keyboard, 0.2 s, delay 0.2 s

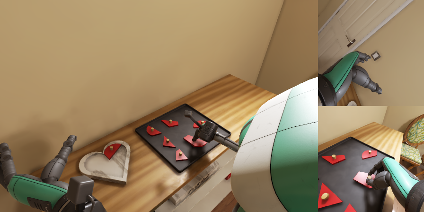R 192 704 705, -31 91 26, 65 0 76, 2, tips 15 34 124, 17 57 126, 7 44 69, -10 40 61, -21 40 55. L -223 309 281, -29 -3 96, 96 4 29, 96, tips 15 12 123, 21 -106 124, 4 -106 125, -13 -107 122, -28 -104 102. Base. Camera 748, 2 60 80, 100 -3 0

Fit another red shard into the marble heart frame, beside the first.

R> a22 r18 s5 q8 x2 middle 0 1 -2 ring 0 1 -1
